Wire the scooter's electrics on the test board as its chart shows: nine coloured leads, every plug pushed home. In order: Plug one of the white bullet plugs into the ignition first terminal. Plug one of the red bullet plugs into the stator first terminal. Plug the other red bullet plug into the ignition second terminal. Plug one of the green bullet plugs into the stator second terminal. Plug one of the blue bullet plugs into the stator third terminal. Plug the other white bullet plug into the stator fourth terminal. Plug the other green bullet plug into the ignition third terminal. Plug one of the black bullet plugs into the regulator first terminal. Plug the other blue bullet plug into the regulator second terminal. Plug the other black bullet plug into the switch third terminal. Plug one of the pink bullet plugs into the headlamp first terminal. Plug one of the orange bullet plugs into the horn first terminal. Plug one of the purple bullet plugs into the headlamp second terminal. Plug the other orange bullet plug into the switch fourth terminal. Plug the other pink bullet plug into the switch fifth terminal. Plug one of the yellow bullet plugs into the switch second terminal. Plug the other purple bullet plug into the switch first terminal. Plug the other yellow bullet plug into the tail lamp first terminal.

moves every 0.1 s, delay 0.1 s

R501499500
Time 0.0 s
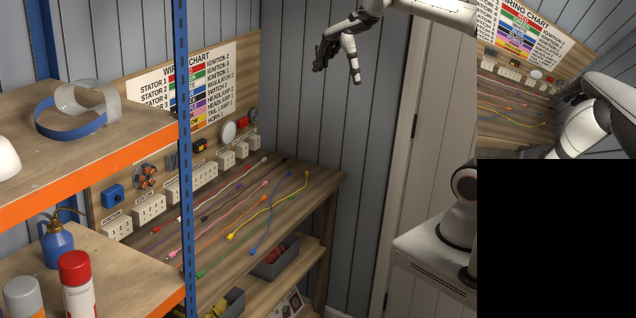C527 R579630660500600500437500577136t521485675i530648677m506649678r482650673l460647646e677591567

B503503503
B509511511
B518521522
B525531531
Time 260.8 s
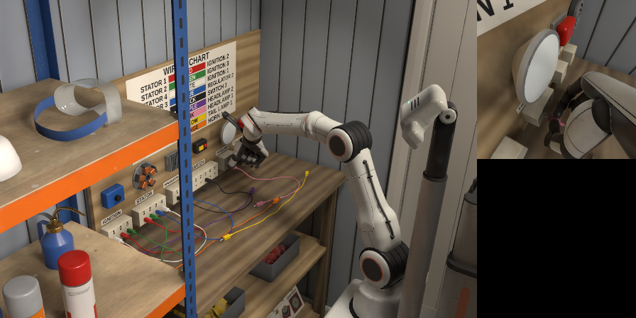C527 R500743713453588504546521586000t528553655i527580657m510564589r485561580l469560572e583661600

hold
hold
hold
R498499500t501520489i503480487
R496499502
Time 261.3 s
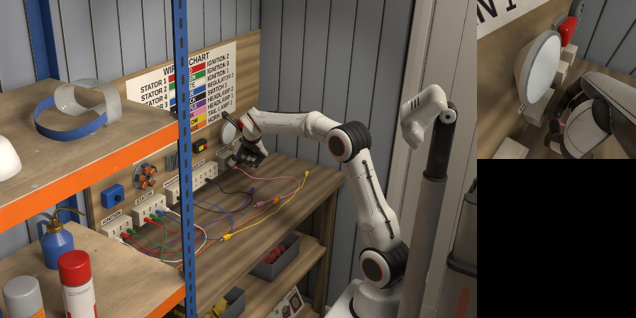C527 R500742714453588504546521586000t528553655i527580657m510564589r485561580l469560572e583662601

R496499503
R495499503
R493500504
R493501504
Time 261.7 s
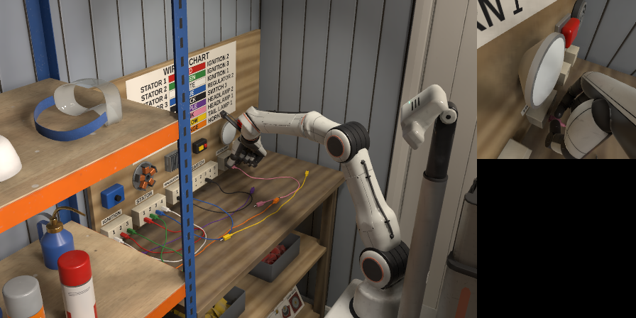C527 R498742715453588504546521586000t526553655i526580657m510564589r485561580l469560572e582663602

R494501504
hold
R496501502
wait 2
R498501500
R499500499
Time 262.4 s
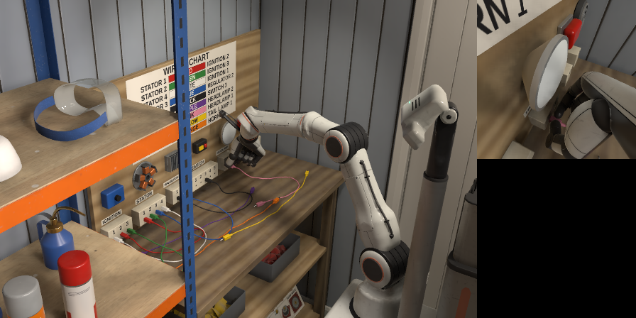C527 R497742715453588504546521586000t525553655i526580657m510564589r485561580l469560572e581663603

R501500498
R502500498
R502501498
hold
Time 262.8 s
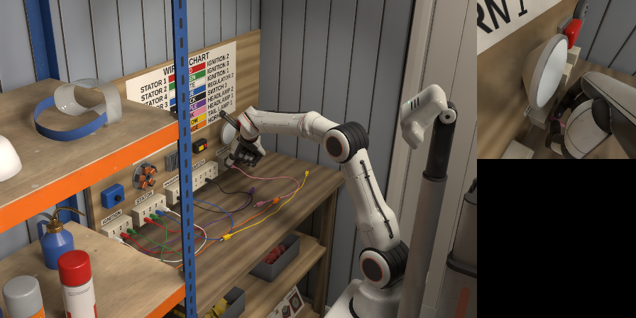C527 R497742715453588504546520587000t526553655i526580657m510564589r485561580l469560572e581663602

R502500498
hold
R501499499
hold
hold
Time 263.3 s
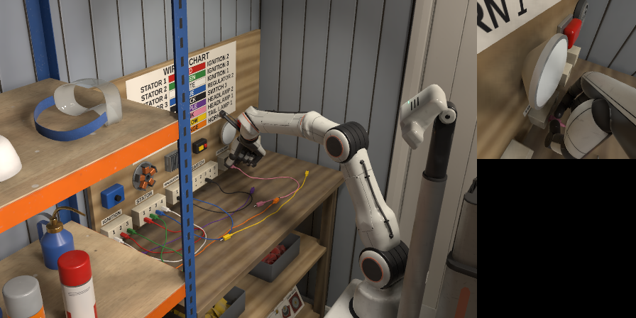C527 R498742715453588504546521586000t527553655i526580657m510564589r485561580l469560572e581663602

R501499499
Rt502518490i504483490
Rt501508496i502493496
Rt500499500i499500500
Rt499498500i497501500
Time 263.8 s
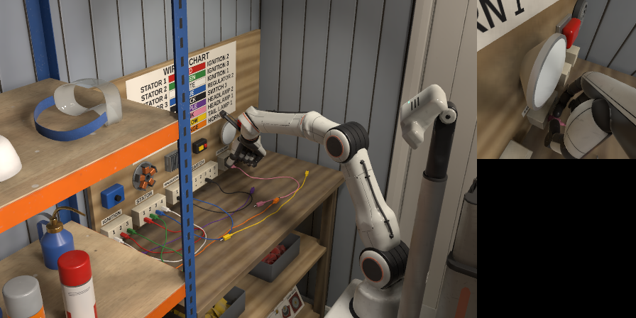C527 R498742715453588504546521586000t527553655i528580657m510564589r485561580l469560572e582663602

Rt500497500i499502500
Rt500497500i500502499r501500500l499500500
Rt500495500i499505499m500500501r501500501l499500501
Rt499495500i499507500m500499507r501500504l499500504
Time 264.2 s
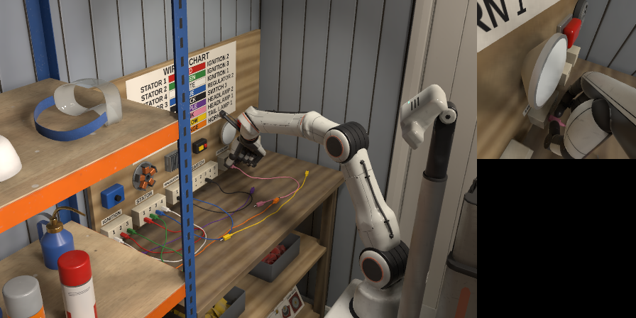C527 R498742715453588504546521586002t527550655i526582657m510564589r486561580l468560572e581663602

Rt498496500i499505500m500497510r500498505l501497507
Rm499498511r499497510l503495506
Rm499500509l502497505
Rt499500500m499501506r499500505l502498504
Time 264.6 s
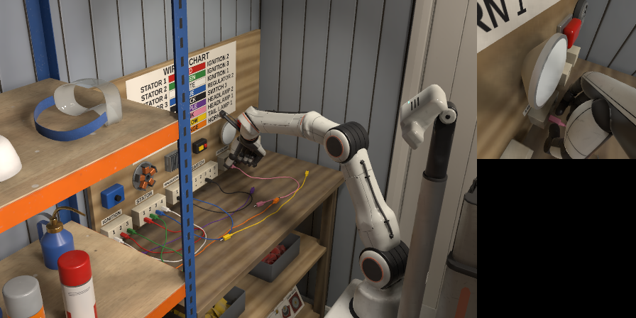C527 R498742715453588504546521586008t525545655i525588656m509561600r486558588l469556579e581663602

Rr500500503
Ri500499500m500500502r500500503l501500503
hold
Rt500502500i500498500r500499502l500501502
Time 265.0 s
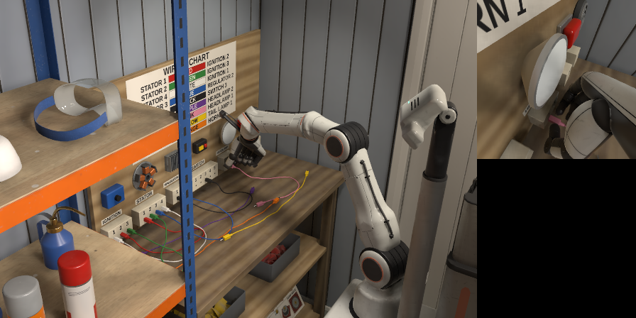C527 R498742715453588504546521586008t524545655i525588657m509561604r486558593l470555583e581663602

R508494495t500503499i500497499r500499500
R518488490500501500500t500501500i500499500m500501501r500499500
R525484483501508500500t500502499i500497499m500501500r500500499l500500499
R526486476502517499500t500499500i500499500m500501501r500500501l501500500
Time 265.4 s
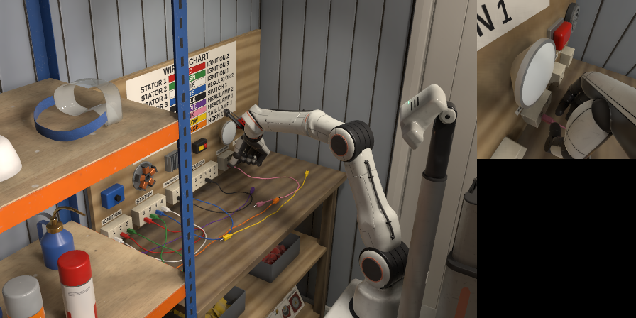C527 R503739712453588505548520585006t525547655i525587657m509561605r486557594l470556585e584661599

R523491471502522497500t500502499i500497499m500500499r500500499l501500499
R520495469501525496500t500500501i500500501m500500501r500500501l501500500
R517499468501527496500
R516500467502528496500
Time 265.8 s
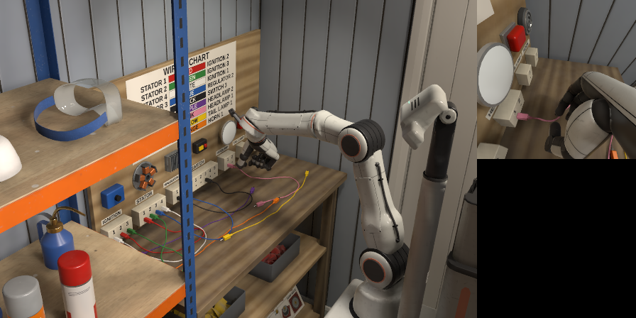C527 R513735701460589523574516565004t525548654i525586657m509561605r486557594l470556584e589656589

R514502467501527496500
R513503467500527496500i500500499
R512505468500527495500
R511506469500527495500
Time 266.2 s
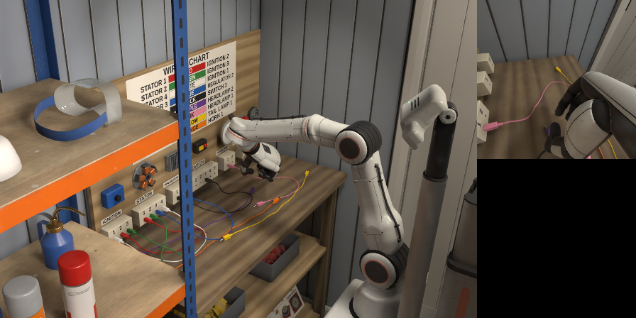C527 R520736688477589538595511531005t525548655i525586657m509562606r486557594l470556584e586656586

R511507470499528495500
R511508471498528496500
R510510473498527496500
R511510476498526496500
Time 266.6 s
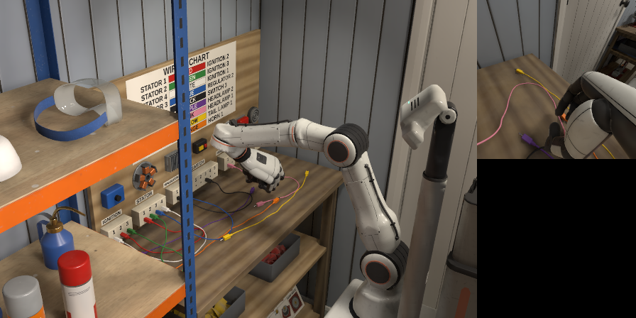C527 R527739675499590543599506490005t525548655i525587656m509562606r486557594l470556584e579659588

R510512481498524496500
R510513486498521497500
R509515492499514498500
R508516497499508499500
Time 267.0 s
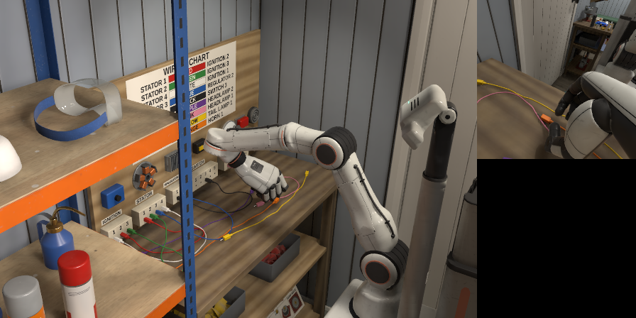C527 R532744668517590539591501459005t525548655i525587656m509562606r486557594l470556584e572664593

R505513499
R502505500499501500500
hold
R501499500
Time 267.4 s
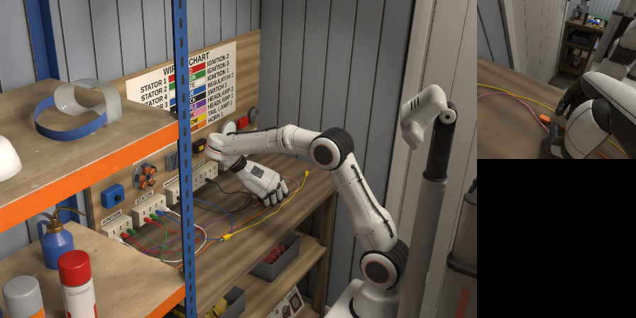C527 R533748667519591538589500454005t525548655i525587656m509562606r486557594l470556584e571665595

hold
hold
hold
R501500500
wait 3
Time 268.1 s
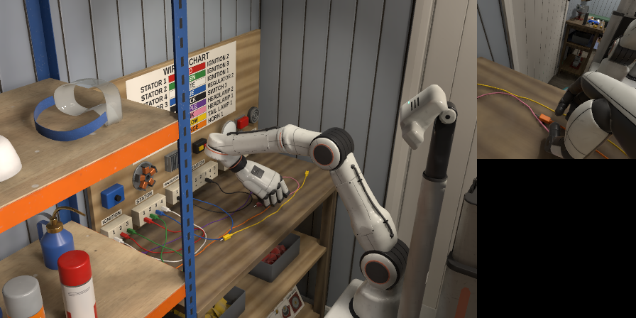C527 R534749668519591537589500454005t525548655i525587656m509562606r486557594l470556584e570665596

R503500501t500501499
R506502502500499500500t500504498i500497499m500500498r500500498l500500499
R506505501t500501499i500498500m500501500r500500499l500500501
R505506500500499500500t500503499i500497499m500500499l500500499
R503506500t500506498i501494497m500500496r500501496l500501497
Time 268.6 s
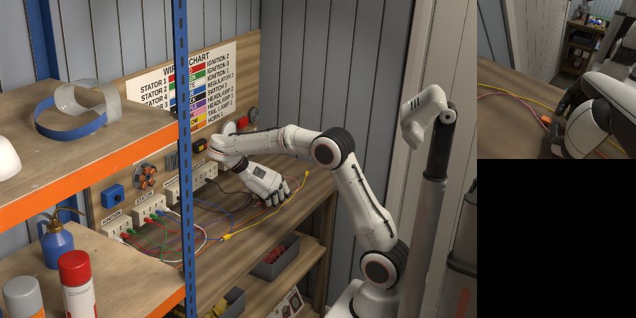C527 R535750668519591538589500455002t525550654i525585656m509562604r486557593l470556584e571665596

R502506500t500499501i500500501m500500501r500500501l501500500
R501506500i500501501
R501506500l500500502
R501504500l500500501
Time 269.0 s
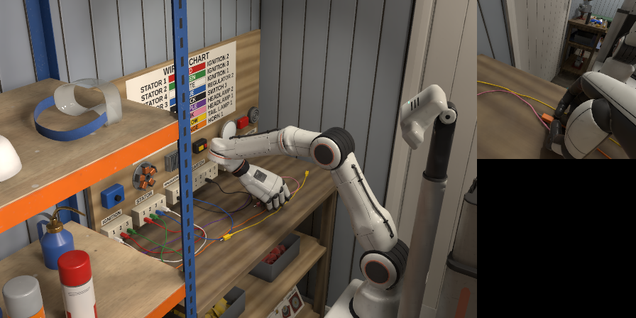C527 R536753668519591538590500456001t525551654i526584656m509562604r486557593l470556584e571665596

R501503500
R503501502
R505500505
R506500508
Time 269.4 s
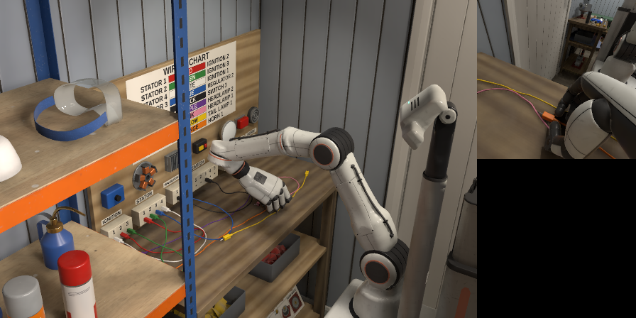C527 R536755669519591538590500455003t525549655i526584656m509562605r486557594l470556585e571665596

R505500507
R504499504
Rt499499500
R501499500
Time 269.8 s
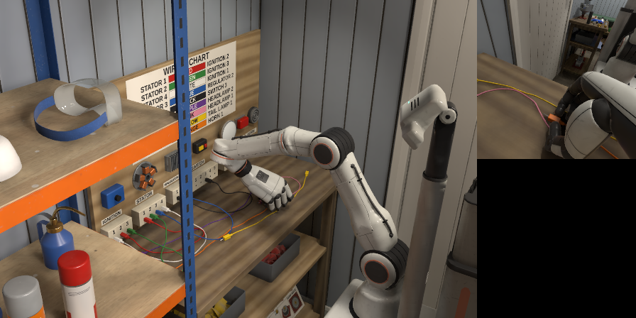C527 R538755672519591538590500456003t525549655i526584656m509562605r486557594l470556585e571665597

hold
hold
hold
R501500500t500503500i500497500
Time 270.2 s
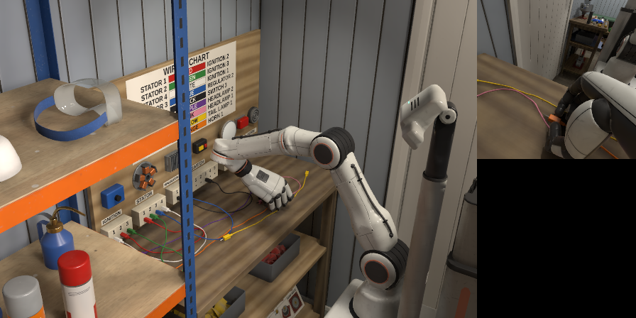C527 R538755672519591538590500456003t524549654i526584656m509562605r486557594l470556585e571665597

Rt500505500i500495500
hold
Rt500499500i500499500
Rt501503498i501496498m500500499r500500499l500500499
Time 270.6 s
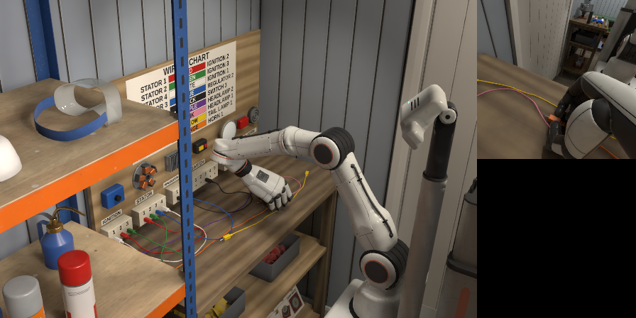C527 R538755672519591538590500456000t524552655i526582657m509562605r486557594l470556585e571665597

Rt501507497i501492496m500500495r500500496l501500496
Rt501509497i501491496
Rt501505498i501495498m500500495r500500496l501501496
Ri501496498m500500495r500500496l501501496
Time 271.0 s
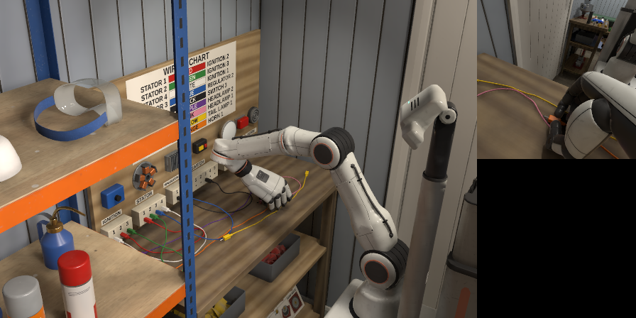C527 R538755672519591538590500456000t524552654i526580656m509562601r486557590l470556581e571665597

Rr500500496
Rm500500496r500501496l501501497
Rt500504499m500500497r500500497l500500498
Rt500502499i500499498m499500500r500501500l501500500
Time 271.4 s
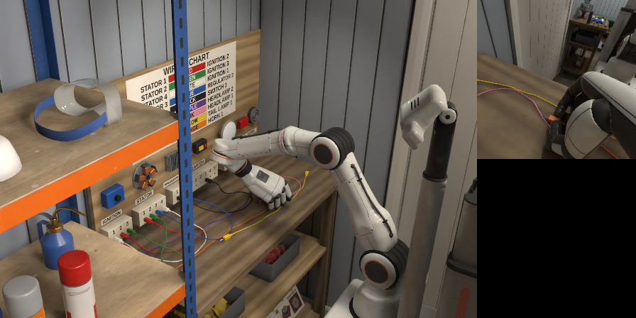C527 R538755672519591538590500456000t524552654i526580657m509562596r486557586l470557577e571666597

Rt500497500i499503500m500501505r500501505l500499502
Rt500494500i499506500m500501507r500500506l501497505
Rt500494501i499506501m500500505r500499505l500499507
Rt500494501m500500503r499500503
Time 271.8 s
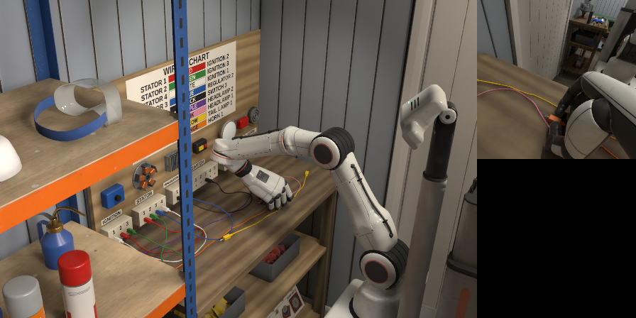C527 R538755672519591538590500456004t524548654i525585657m509563600r486557590l470555580e571665597

Ri500502500m500500503r499500503l500500502
Rm500500503l500500501
hold
R500499499i500499500m500500502
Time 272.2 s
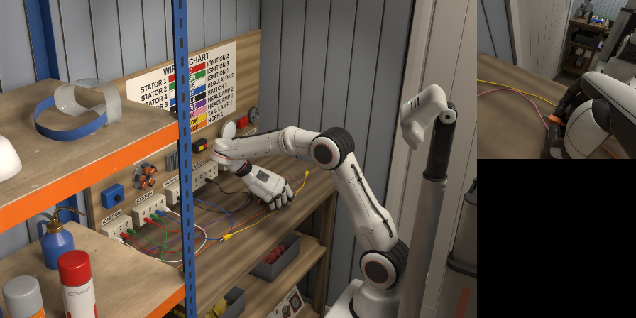C527 R538755672519591538590500456010t524544655i525588657m509562604r486557593l470555584e571665597

R500498499
Rt500501500
hold
Rt500503500i500497500
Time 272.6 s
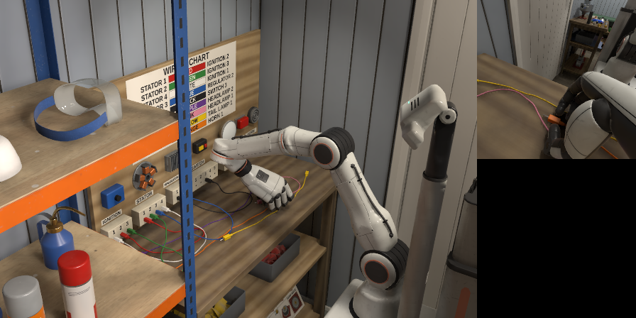C527 R538755672519591538590500456009t524544655i525588657m509562605r486557594l469555584e571665597

R501500499t500505500i501495500
Ri501495500
Rt500504500i501494500
Rt500503500i500495500
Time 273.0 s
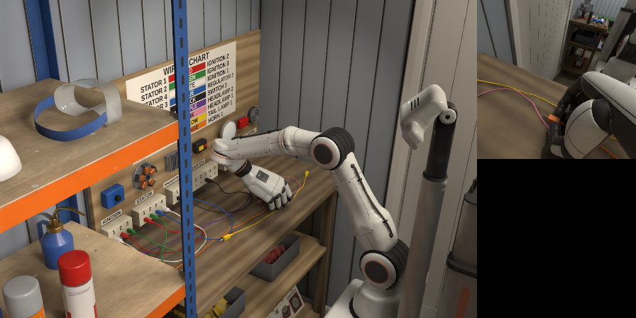C527 R538755672519591538590500456002t525549655i526583657m509562605r486557594l469555584e571665597

Rt500503500i500494500
Rt500501499i500498499
Rt500505498i501494497m500500497r500501497l501501498
Rt501509496i502491495m500499495r500500496l501501496
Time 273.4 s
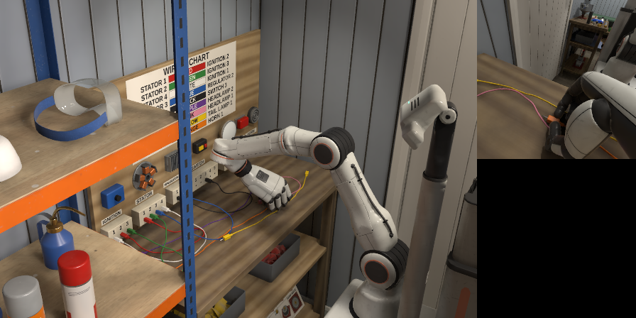C527 R538755672519591538590500456000t525550655i526580658m509562605r486557594l469555584e571665597

Rt501510496i502490495r500500496
Rm500500495r500500496l501501496
Rm500500495r500500496l501501497
Ri501490495r500501496l501501497
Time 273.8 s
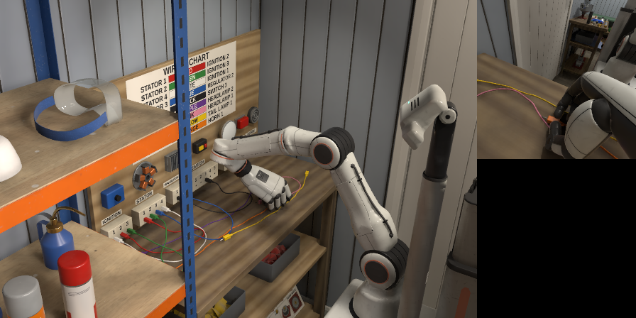C527 R538755672519591538590500456000t524551655i526578657m509562599r486557588l470557580e571665597

Rt501510496m500500496r500501496l500501497
Rm500500496r500501496l500501497
R501499500t502512494i503488493m500500496r500501496l500501497
R501496500t503518491i504482489m500501497l500501497
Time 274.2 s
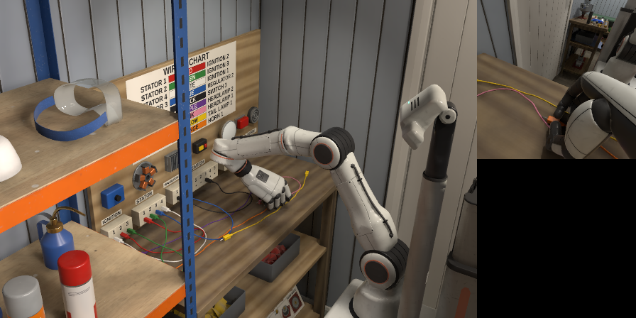C527 R538755672519591538590500456000t524551655i526578657m510562593r486558583l469558576e571665597

R501493500t503519491i504481489m500501497r500502498
R501491500t503519490m500502498r499502498l500501498
R501490500t503518491i504482489m500502498
R501490500t502513494i503487492m500501498r499502498l500501498
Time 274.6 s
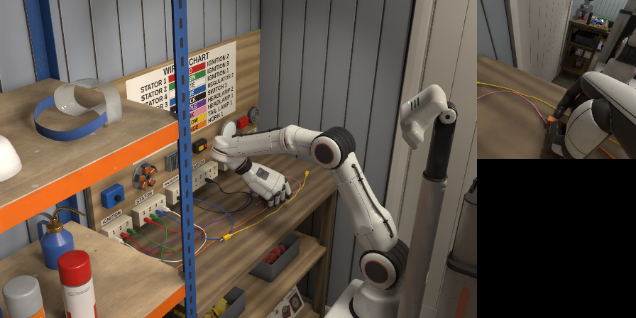C527 R538752672519591538590500456000t524551655i526578657m510563590r486560581l469559573e572665597

R501492499t502509496i502490495m500501498r500502498
R501495499
Rl501499500
Rm500500501
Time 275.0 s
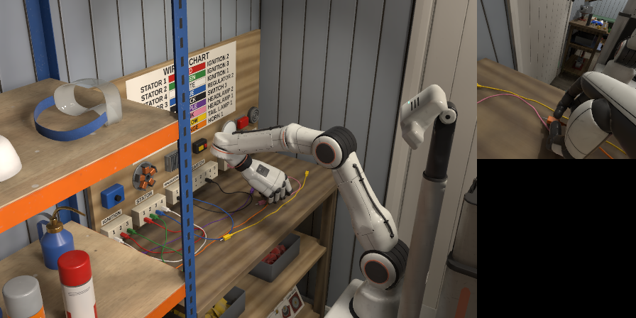C527 R538749672519591538590500456000t524551655i526578657m510565588r486561579l468560571e572664596

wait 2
R501498500t502510495i502490494
R501496500
R501495500
R501496499
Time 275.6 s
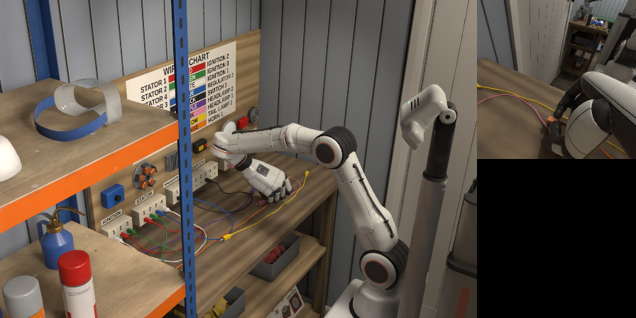C527 R538749672519591538590500456000t524551655i526578657m510565589r486562579l469559571e572664596

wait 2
R501499500
hold
R501498502500499500500
R503494510500498500500
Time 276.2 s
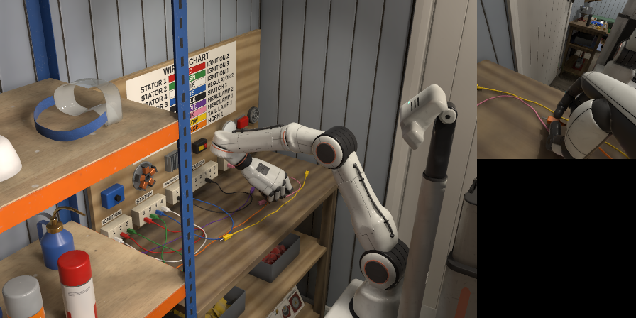C527 R538748672519591538590500456000t524551655i526578657m510565589r486562579l469559571e573664596

R505492521500497500500
R507495535500496500500
R508501545501495500500t502512495i502489494l500500501
R509509546501495500500t502513494i502488493
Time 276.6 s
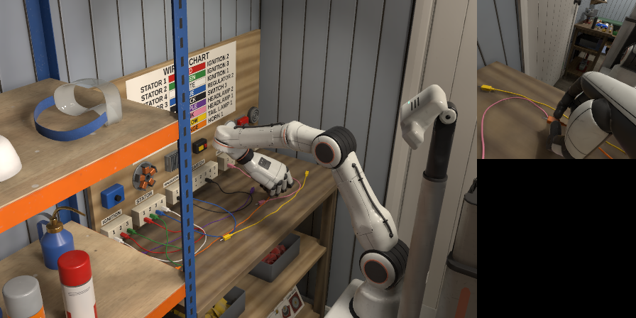C527 R539746681518591538591499460000t524551655i526578657m510565589r486562579l469559571e572666600

R508513540501495501500t502515493i503486491
R506517526501496501500t502517492i503484490
R503518513t503519491i504482489l501500500
R501512504t503521489i503480487
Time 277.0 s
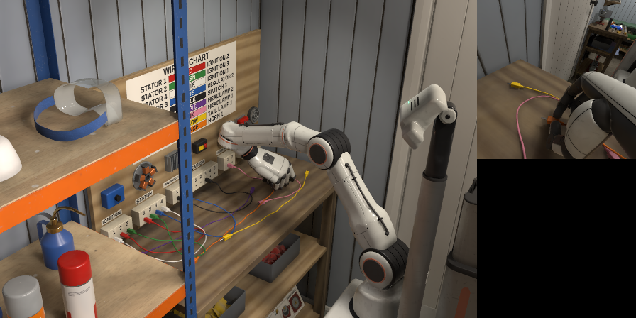C527 R542751698515591539594500465000t524551655i527578657m510565589r486562579l468559572e570671608

R500504501501499500500t504522489i505479487
hold
Rt503518491i503482489
Rt503513494i503487493
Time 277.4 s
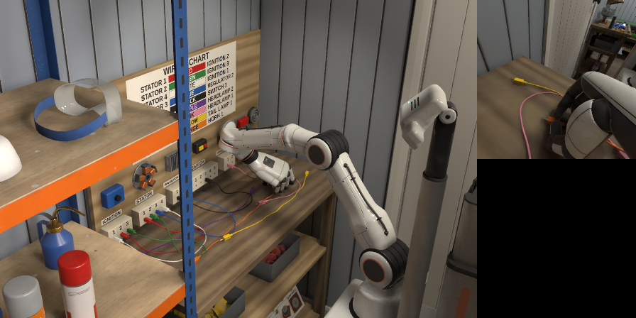C527 R542755699515591540594500466000t523551655i526578658m510565589r486562579l469560572e570672609

Rt501504498i501495498
Rt499499500i498501500
Rt500498500i499502500
Rt500498500i499502500
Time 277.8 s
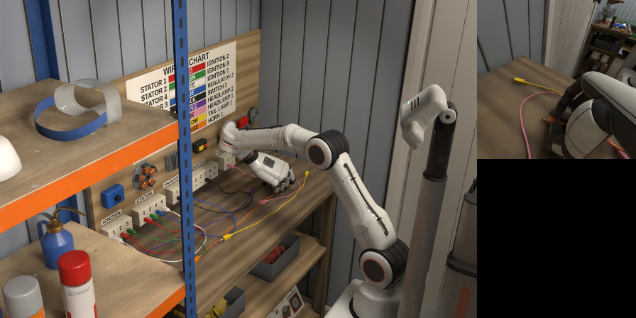C527 R542755699514591540594500466000t523551655i527579658m510565589r486562579l469560572e570672608

Rt500497500i499502500
Rt500494500i498507499m500499503r500499502l500499502
Rt501493500i499509499m500499508
Rt501496500i499507499m499499508r500497509l501497507
